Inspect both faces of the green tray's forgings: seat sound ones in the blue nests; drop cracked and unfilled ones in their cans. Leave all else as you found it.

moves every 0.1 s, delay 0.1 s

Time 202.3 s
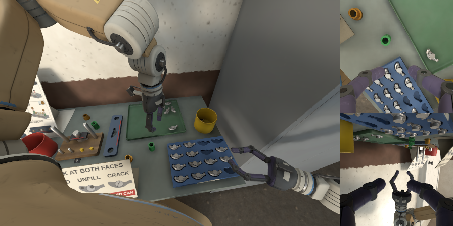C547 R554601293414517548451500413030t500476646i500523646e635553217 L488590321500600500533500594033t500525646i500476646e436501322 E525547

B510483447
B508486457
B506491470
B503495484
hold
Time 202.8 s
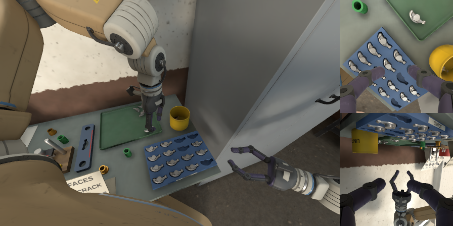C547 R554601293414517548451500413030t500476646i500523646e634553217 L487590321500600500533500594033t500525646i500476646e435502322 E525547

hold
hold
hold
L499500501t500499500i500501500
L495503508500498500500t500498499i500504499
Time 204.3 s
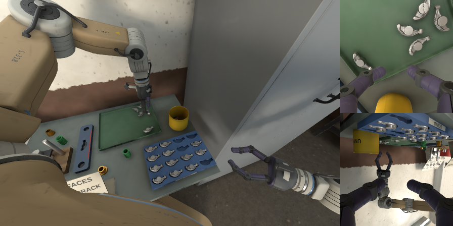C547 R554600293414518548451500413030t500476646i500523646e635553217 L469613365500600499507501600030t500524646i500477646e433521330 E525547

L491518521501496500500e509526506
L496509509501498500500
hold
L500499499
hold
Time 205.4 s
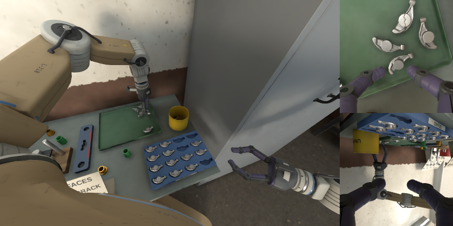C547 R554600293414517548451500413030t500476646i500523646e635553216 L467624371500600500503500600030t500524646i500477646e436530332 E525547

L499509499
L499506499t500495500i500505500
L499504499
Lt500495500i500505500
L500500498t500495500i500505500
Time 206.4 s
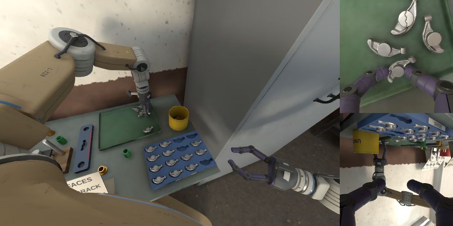C547 R554600293414517548451501413030t500476646i500523646e635553216 L468627371500600500503500600018t500517646i500483646e436533333 E525547

R485496499513496495500t500501500i500500501 L499481498500501499500
R476495499523494491500t500504499i500494499 L502476493499501496500
R469494499529493489500t500499500i500501500 L505476487497501493500
R472494499526494491500i500501500 L509477476493502486500
R479495500520496494500 L514478465491504479500
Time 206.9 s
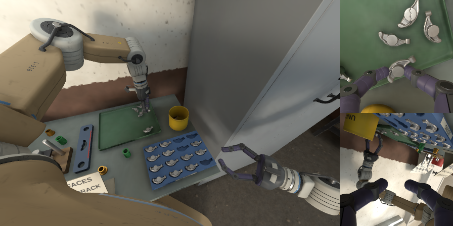C547 R542598293411512545463539416026t500478645i500521646e633556223 L470617366510599495506504600018t500517646i500483646e428527331 E525547

R482496499516497495500 L518479458489505474500
R483496499515497495500e494503514 L521479454488505472500
R484496499515497495500e494502514 L522481453488505471500
R484496500515498496500 L522482452489505470500
R485497500513498496500 L522484452489504469500
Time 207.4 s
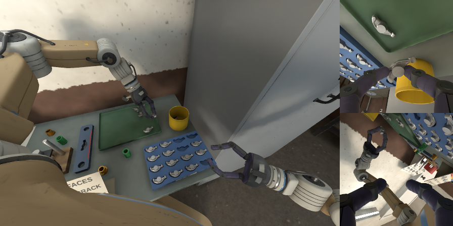C547 R534597293410507543471564429027t500478646i500522646e630559229 L482607343553581476519516597018t500517646i500483646e403534324 E525547

R485497500512498496500 L523485452490504469500
R485497500513498496500 L524486452490503470500
R486497500513499497500 L525486451490503469500e483523487
R488497500510499498500 L526486452491502469500e490524490
R490498500508499498500 L527487452491502469500
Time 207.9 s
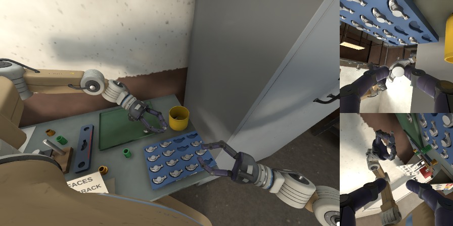C547 R527596294409503541477579444027t500478646i500522646e627562234 L496600319584539462534517592018t500517646i500483646e392547316 E525547

R491498500506499498500 L526489455492501472500
R492498500505500498500 L525490458493500475500
R493498500504500499500 L522493467494500481500
R493498500504500499500 L518496477496500488500
L510497488498500494500
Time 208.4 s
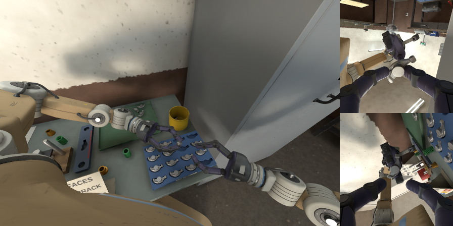C547 R522595294409502541480585451027t500478646i500522646e625563237 L508595301591502458541513590018t500517646i500483646e396561316 E525547

hold
L500499498
hold
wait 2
R501499499 L501499499
R502499498
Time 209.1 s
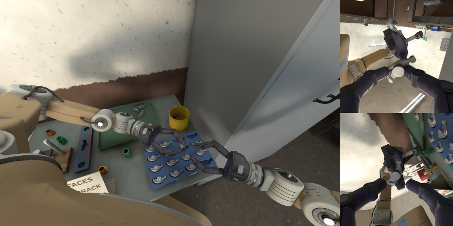C547 R522595295409502541480585451027t500478646i500522646e625563237 L509595300591500458541512590018t500517646i500483646e397562316 E525547

L501499499
hold
R500499499
hold
R496499501502499500500
R487500505505499499500
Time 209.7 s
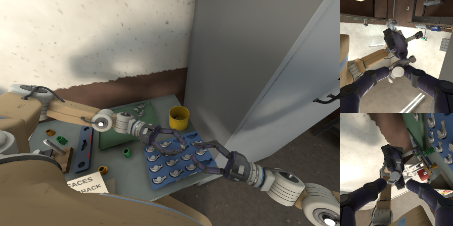C547 R522595295409502541480585452027t500478646i500522646e624563238 L509595300591500459541512590018t500517646i500483646e397562317 E525547

R481500507506499499500
R482500506
R487499504
R491499503
R494499502t500504500i500496500
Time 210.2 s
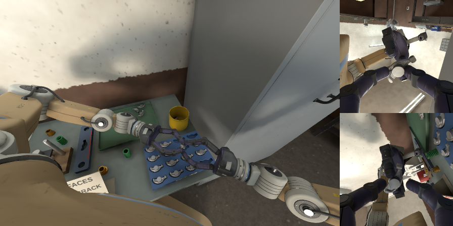C547 R514596298408500540482588456027t500478646i500522646e619567243 L509595300591500459541512590018t500517646i500483646e397562316 E525547

R497499501
R498499499i500496500
Rt500504500i500496500
Ri500496500
Rt500499500i500496500
Rt500502499i500497499
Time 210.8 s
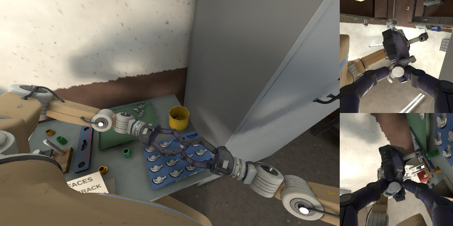C547 R513596298408500540481588456019t500481646i500516647e619567244 L509595300591500459541513590018t500517646i500483646e397562316 E525547

Rt500507498i500492497 Lt500494498i500508498
Rt500512496i500487494 Lt500499500i500501500
Rt500512496i500486494 Lt500502500i500498500
Rt500512496i500485494 Lt500504500i500497500
Lt500504500i500497500
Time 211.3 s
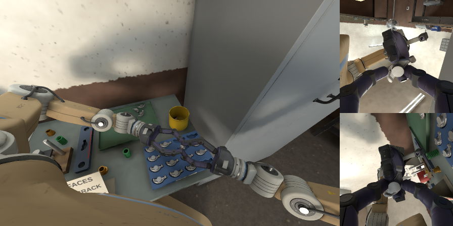C547 R513596298408501540482588456016t500483646i500515646e619567244 L509595300591500459541512590023t500519646i500480646e397562316 E525547

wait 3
Lt500501500
L499499499i500499500
R503498498 L495499501t500501500
R510498495e506494496 L489499504t500501500
R515499493499500498500 L483500509503500501500
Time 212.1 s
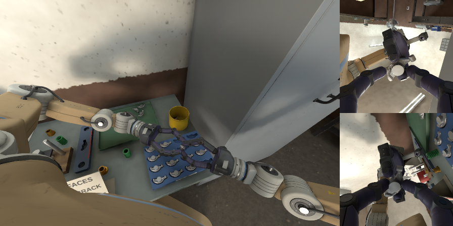C547 R514596298408501540482588456015t500483646i500515646e620566243 L508595301591500459541512590029t500523646i500477647e395561316 E525547

R516500493498500494500 L479501516509500504500
R514501495496500489500 L477503523516501508500t500497499i500504499
R514503497493500484500 L474505531523503512500t500494498i500509497
R514505498491500479500 L472507537528504515500t500498500i500503500
R513506499489500476500 L472508540530506517500t500502501i500498501
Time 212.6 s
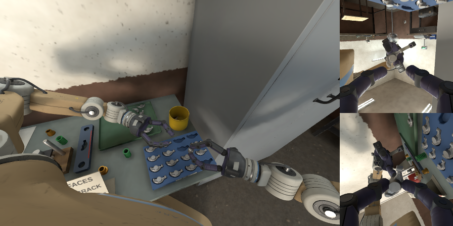C547 R521598296410520539497586450015t500483646i500515646e625553242 L496598312589522459543495590021t500520645i500482645e389550313 E525547

R513506500488500473500e494446517 L473509541531509518500t500503501
R513507501488499472500e484442522 L474509540530511519500e513474514
R513508501488499471500e475443525 L475510540530513519500e520472516
R512507501488500472500e467448526 L475510540529515520500i500499500
R511508501488500471500e458450527 L476510540527517521500
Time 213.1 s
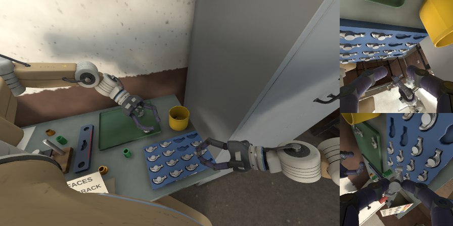C547 R528603296431566530535566434015t500483646i500515646e617526252 L481604334569566469563467570027t500522646i500479646e394537318 E525547

R511509501488500471500e450456527 L476511539526518523500
R510509501488500472500 L477512538524519523500
R509509502488500472500 L477513539523521524500
R508510501488500473500 L478514538520521524500
R507511501489500476500 L480514536517521524500
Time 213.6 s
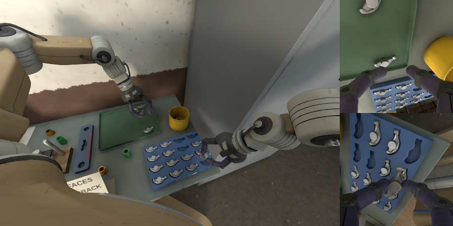C547 R535610297472595512559527424015t500483646i500515646e589509264 L467612355529595487592476531027t500522646i500478647e413525327 E525547

R506510500492500480500 L484513530514518521500e543500512
R505509500494499485500e463507511 L489513522510514516500
R503507499496500490500e478512509 L493511512506508510500
L498505504503504505500
hold
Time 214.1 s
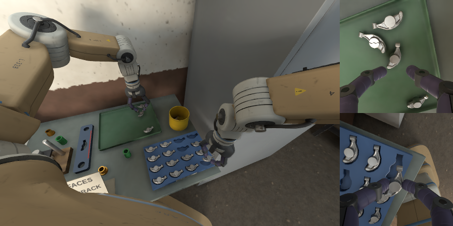C547 R538615297500600500563500422015t500483646i500515646e573512268 L459619367500600500600500505027t500522646i500478647e426526330 E525547

hold
hold
hold
R501508502500501500500e501513505 L501507498
R502516504500503500500e502522508 L501514498
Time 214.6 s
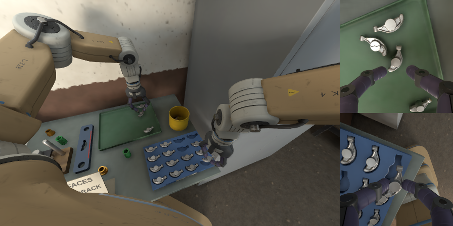C547 R538615298500600500562500422015t500483646i500515646e574513269 L460619367500600500600500505027t500522646i500478647e426526330 E525547

R502518503500503500500 L500517499e503516503
R502514500 L500513499e500516503
R500510498 L500510498
R500507498t500508497i500489496e501510503 L500506498t500495500i500505500
R501505498t500503499i500496499e502509502 L501504498
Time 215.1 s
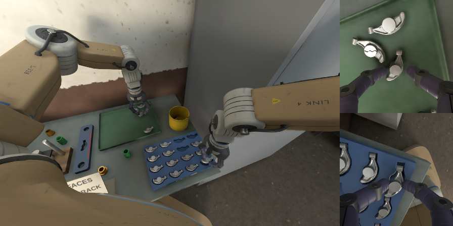C547 R538623299500600500560500420015t500483646i500515646e574521271 L460627367500600500600500505027t500522646i500479647e427532331 E525547

R501502499t500499500i500501500e502505501 Lt500495500i500505500
Rt500497500i500503500e500504501 L500499499t500495500i500505500
Rt500496500i500504500 L500499498t500499499i500502499
L500499498t500495498i500508497
Ri500503500 Lt500491496i500514494
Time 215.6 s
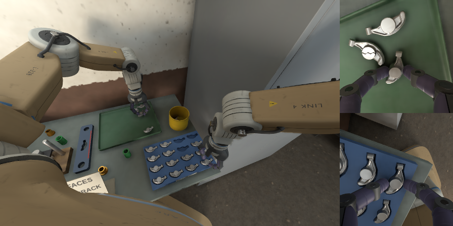C547 R539624299500600500560500420023t500479646i500519647e574522272 L460628367500600500600500505018t500517646i500483647e427533331 E525547

R500497499 L500497498t500490496i500516494
R501491498501501501500 L500489498t500490496
R502484497502503503500 L501480498500500499500
R506482496504508509500 L504475496499502497500
R510482495507514516500 L508474492496504494500
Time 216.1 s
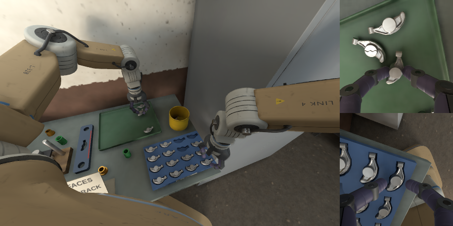C547 R539620299497600502558503418026t500478646i500521647e581519270 L460623367501600500600499504015t500516645i500484646e425529331 E525547

R514483493509520524500i500501500 L514474486493507489500
R515483492509524530500 L521475481491510485500
R516483492506525533500e580525450 L523478478489512481500
R516484492504524535500 L525480477489513478500
R516485492503522537500 L525482476489513477500
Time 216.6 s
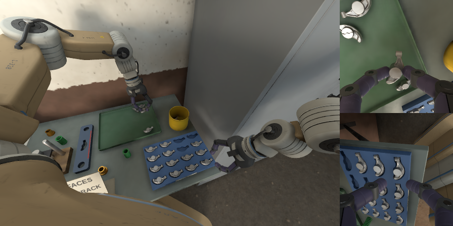C547 R545611296452584526508533406027t500478646i500522647e619527249 L471610358527594482595470489015t500516645i500484646e418527329 E525547

R516487492501520538500 L527483475490513476500
R516487493498518538500 L526484476491512476500
R515488493497515539500 L524486477492510476500
R514489494496512538500 L522488479494509477500
R513491494496509535500e503529472 L520490481495507479500
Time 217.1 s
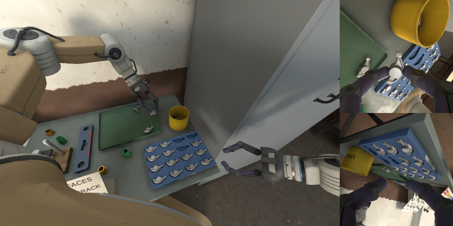C547 R551604294422546543463521410027t500478646i500522647e635549219 L483603347554575463574436479015t500516645i500484646e412533328 E525547

R510493495497506528500 L516492485496505484500
R507495496498503521500 L511494489497504488500
R503497498499501511500 L506497493498502493500
L502498497
R499499499500500501500
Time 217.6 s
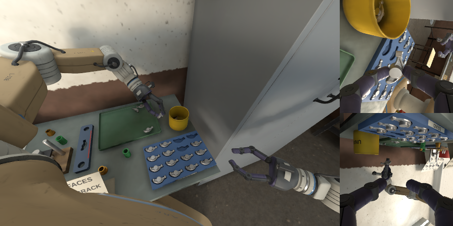C547 R555601293414518548452501413027t500478646i500522647e635556214 L490600341566560454556421477015t500516645i500484646e410538328 E525547

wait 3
R499499499
hold
hold
R499499499
hold
hold
L503500496504502503500
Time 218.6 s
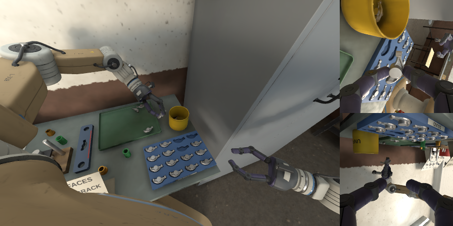C547 R555601293414517548452500412027t500478646i500522647e635556214 L490600341566560455556420478015t500516645i500484646e410538328 E525547

L508502492509503506500
L514504486515505510500
L519506482519507514500
L522508480521510518500
L524510479523512520500
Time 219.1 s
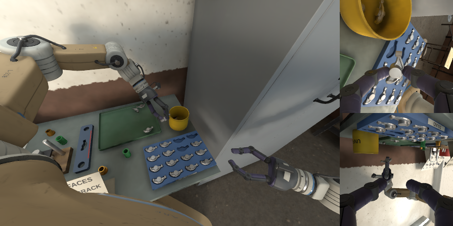C547 R555601293414517548452500412027t500478646i500522647e635556214 L496603336551579465565438456015t500516645i500484646e418532330 E525547

L525511478523512521500e562474506
L525512478522512521500
L523513479519512520500
L520513482516511518500
L514512487512509514500
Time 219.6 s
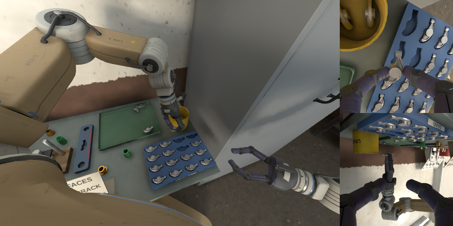C547 R554601293414517548452500412027t500478646i500522647e635556214 L507611327513599491567485427015t500516645i500484646e451522329 E525547

L508510490507506510500
L503506494503503505500
L500501498
hold
hold
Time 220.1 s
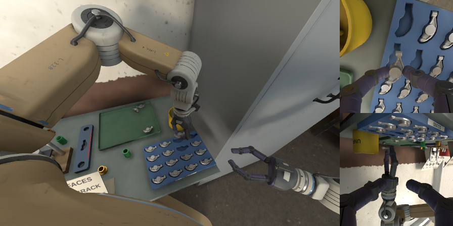C547 R554601293414517548452500412027t500478646i500522647e635556214 L511615324500600500562500421015t500516645i500484646e462522326 E525547

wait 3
L498498500
hold
hold
L498499499
hold
L498504499
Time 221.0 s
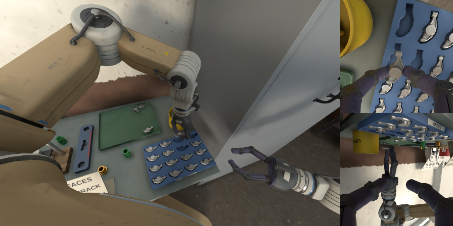C547 R554601293414517548452500413027t500478646i500522647e635556214 L510615324500600500562500421015t500516645i500484646e461522326 E525547

L497512500500502500500
L497517501
L497516500
L499512499
L499509499
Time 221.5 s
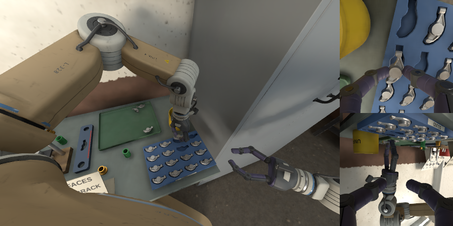C547 R554601293414517548452500413027t500478646i500522647e635556214 L510622324500600500560500420015t500516645i500484646e462527327 E525547

L498506500t500495498i500508497
L498503500t500499500i500501500
Lt500502500i500498500
Lt500504500i500496500
L499499499
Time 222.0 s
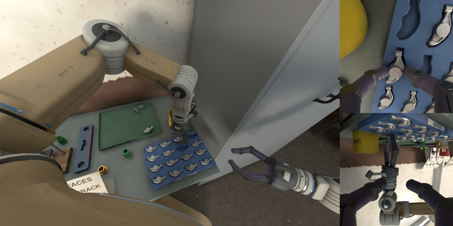C547 R554601293414517548452500413027t500478646i500522647e635556214 L510624325500600500560500420019t500518646i500482647e463528327 E525547

hold
Lt500501500i500498500
L498494499t500501500
L498487500500499500500
L495482501501492500500
